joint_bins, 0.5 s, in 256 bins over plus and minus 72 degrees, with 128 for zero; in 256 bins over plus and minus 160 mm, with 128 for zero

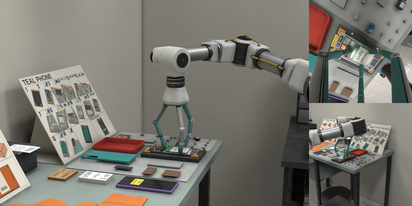R joints 119 43 -101 100 -79 90 56, 550 -141 30, -2 -4 -100, -100 1 2, 62, tips 0 -39 200, 30 20 198, -31 21 199. Torso joints 186. Base. Camera 153 1343 476, 30 -93 -19, -95 -30 0

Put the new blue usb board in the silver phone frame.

129 130 129 130 128 128 128 95 128 128 128 129 127 129 127 128 128 128 128 128 128
